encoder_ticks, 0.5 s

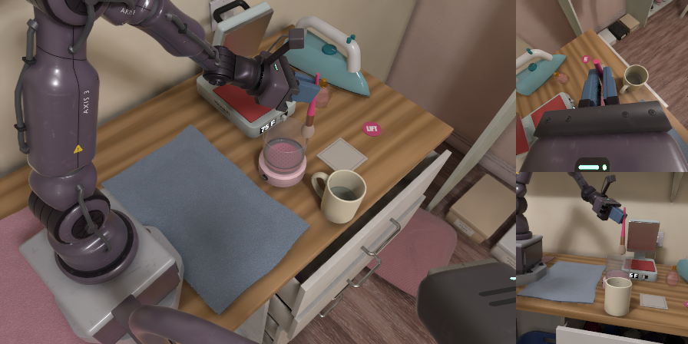R joints -1 15 3 128 -119 40 -36, 440 -77 294, 74 -52 -43, -57 -82 1, 8. Camera -37 -370 792, 45 38 -81, 68 -73 3
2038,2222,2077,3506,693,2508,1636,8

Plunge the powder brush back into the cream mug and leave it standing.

2163,2291,2009,3457,539,2474,1749,0
